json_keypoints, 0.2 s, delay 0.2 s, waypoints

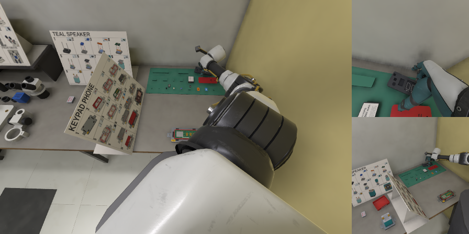R 369 -746 42, 21 8 -97, 35 -94 0, 72, tips 15 -12 123, 16 105 124, 6 44 74, -10 40 66, -21 39 60. Base. Head -50 60. Camera 33 -58 684, 32 -38 -87, -76 -64 0
{"arm": {"points": [343.9, -755.8, 159.0, 352.8, -703.1, 42.2, 385.2, -789.0, 42.0], "thumb": [14.6, -12.2, 122.7], "index": [15.6, 105.3, 123.7], "middle": [6.5, 44.0, 74.0], "ring": [-9.9, 40.4, 66.1], "little": [-20.9, 38.7, 60.0]}, "base": [0.0, 0.0, 0.000], "head": [-0.871, 1.046]}

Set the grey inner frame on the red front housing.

{"arm": {"points": [345.2, -756.1, 148.0, 353.9, -704.3, 30.7, 386.1, -790.3, 31.1], "thumb": [14.7, -12.3, 122.6], "index": [15.5, 105.3, 123.7], "middle": [6.5, 43.9, 73.9], "ring": [-9.9, 40.6, 65.9], "little": [-20.6, 38.6, 60.0]}, "base": [0.2, 0.2, 0.000], "head": [-0.871, 1.045]}
